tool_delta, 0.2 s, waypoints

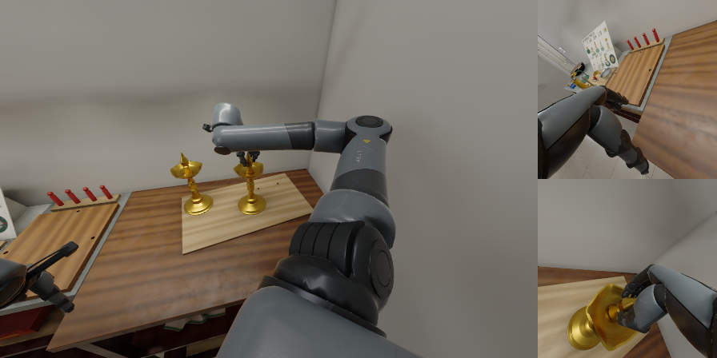R -80 368 593, 1 100 0, 48 0 88, 25, tips 17 25 123, 25 67 125, 6 68 125, -14 43 56. L -495 463 164, 0 100 0, 91 0 -42, 96, tips 17 13 122, 29 -106 123, 6 -107 125, -18 -107 121. Base. Head -65 38. Camera 621, 0 61 79, 100 0 0

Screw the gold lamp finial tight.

R498499499500501458503t500498500i500502500m500501500r500500500 L501502499500500500500 B500500500
